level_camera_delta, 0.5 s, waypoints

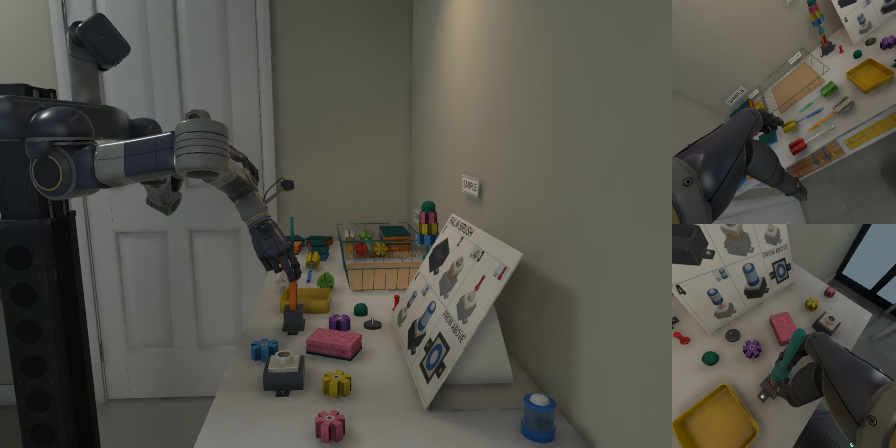R -112 307 1100, 28 90 33, 39 21 -90, 19, tips 12 30 123, 25 63 125, 6 64 125, -10 43 56, -22 42 51. L -325 134 1551, 0 100 0, -100 0 -3, 96, tips 15 12 123, 21 -106 124, 4 -106 125, -13 -107 122, -28 -104 102. Base. Camera 1204, 0 17 99, 100 2 0

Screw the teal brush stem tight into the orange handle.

R501500500501512501485t514522493i498490497m499487495r500499500l500500500 L500500500 B500500500
